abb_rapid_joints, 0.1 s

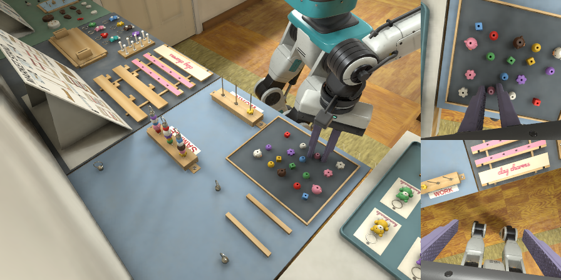R joints 105 0 -78 88 105 -102 90, 366 68 262, 0 0 -100, 0 -100 0, 128. L joints 32 97 -54 103 91 -67 53, 324 532 19, 0 0 -100, 70 -71 0, 21. Torso joints 345. Base. Camera 650 843 565, -13 -63 -77, -95 30 -8
T_ROB_R: MoveAbsJ [104.8,0.4,-78.1,87.7,104.5,-102.1,90.4], vmax, fine, tool0;
T_ROB_R: g_MoveTo 128.0;
T_ROB_L: MoveAbsJ [31.9,97.1,-54.3,103.1,91.1,-67.4,52.5], vmax, fine, tool0;
T_ROB_L: g_MoveTo 21.3;
Set_torso [344.9];
Set_base [0.0,0.0,0.0];

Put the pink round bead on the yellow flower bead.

T_ROB_L: MoveAbsJ [31.7,96.9,-54.5,103.0,90.9,-66.9,52.6], vmax, fine, tool0;
